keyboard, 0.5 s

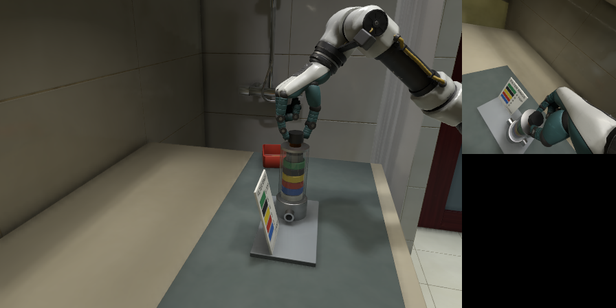R 129 208 643, 2 99 -12, -99 0 -14, 12, tips 14 28 124, 15 67 125, 6 44 70, -10 40 63, -21 40 57. Base. Camera 410, 0 37 93, 100 1 0

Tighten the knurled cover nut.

> s1 e58 x12 middle 0 0 -4 ring 0 1 -4 little -1 1 -4
